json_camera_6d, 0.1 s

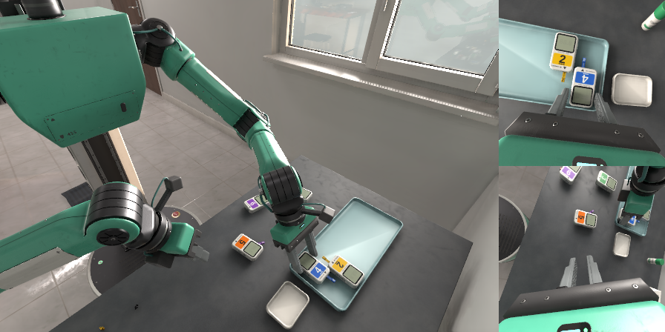R -107 185 524, 43 55 72, 88 -9 -46, 20. L 136 226 617, 32 89 32, -72 45 -53, 51. Camera 589, -2 -78 -63
{"right": {"position": [-0.107, 0.185, 0.524], "rotation": [0.189, -0.830, 0.525, 0.885, -0.089, -0.458], "gripper": 0.020}, "left": {"position": [0.136, 0.226, 0.617], "rotation": [0.620, 0.061, -0.782, -0.715, 0.453, -0.532], "gripper": 0.051}}

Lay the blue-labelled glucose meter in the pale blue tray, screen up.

{"right": {"position": [-0.097, 0.182, 0.531], "rotation": [0.340, -0.810, 0.478, 0.848, 0.045, -0.528], "gripper": 0.020}, "left": {"position": [0.134, 0.203, 0.605], "rotation": [0.620, 0.060, -0.783, -0.715, 0.453, -0.532], "gripper": 0.051}}
